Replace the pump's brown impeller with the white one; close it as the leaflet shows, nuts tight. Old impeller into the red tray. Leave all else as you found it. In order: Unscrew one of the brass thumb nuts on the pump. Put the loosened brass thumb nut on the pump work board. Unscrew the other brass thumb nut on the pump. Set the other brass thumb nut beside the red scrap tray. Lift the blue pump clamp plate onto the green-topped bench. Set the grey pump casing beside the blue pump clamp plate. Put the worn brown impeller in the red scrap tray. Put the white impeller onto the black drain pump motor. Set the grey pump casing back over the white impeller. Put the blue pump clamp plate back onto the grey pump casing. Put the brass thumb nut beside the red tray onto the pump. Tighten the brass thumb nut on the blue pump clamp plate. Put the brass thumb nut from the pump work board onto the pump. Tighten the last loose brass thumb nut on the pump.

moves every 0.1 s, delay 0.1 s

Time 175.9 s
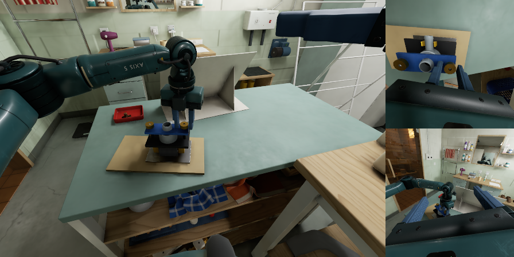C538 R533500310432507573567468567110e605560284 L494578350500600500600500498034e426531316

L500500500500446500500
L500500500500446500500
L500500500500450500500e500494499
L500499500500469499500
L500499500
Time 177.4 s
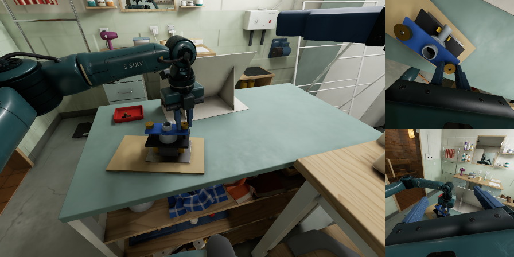C538 R533499310432507573567468567110e605560284 L494578350500600500598500521026e426530316

L500500500501554500500
L500500500500554500500
L500500500500554500500
L500500500501554500500
L500500500501554500500
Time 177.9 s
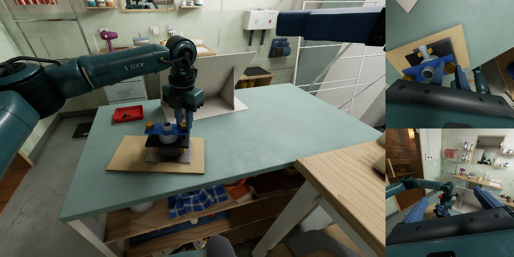C538 R533499310432507573567468567110e605560284 L494578349500600500568500427026e426532316

L500500500501555500500
L500500500501554500500
L500500500501554500500e500498500
L500500500501555500500
L500500500501554500500
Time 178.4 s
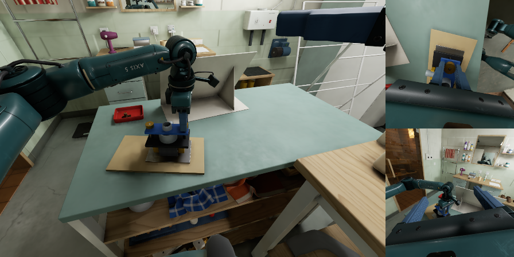C538 R533500310432507573567468567110e605560284 L494578349500600500471500404026e427533316

L500500500501553500500
L500500500501554500500
L500500500501554500500
L500500500501555500500
L500500500501555500500
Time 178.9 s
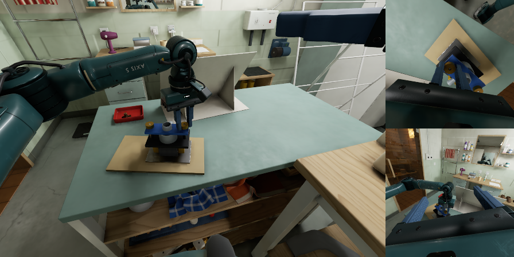C538 R533500310432507573567468567110e605560284 L494578349499600500403499475026e427534317

L500500500501555500500
L499500500500554500500
L499500500500554500500
L499500500500550500500
L500500500500530500500
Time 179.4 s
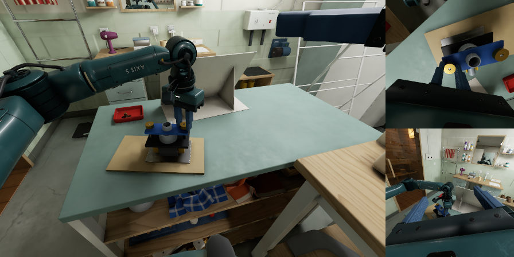C538 R533500310432507573567468567110e605560284 L494578349500600500429500570026e427535317

L500500500500511500500
hold
hold
L499500500500493500510
L499500500500484500508
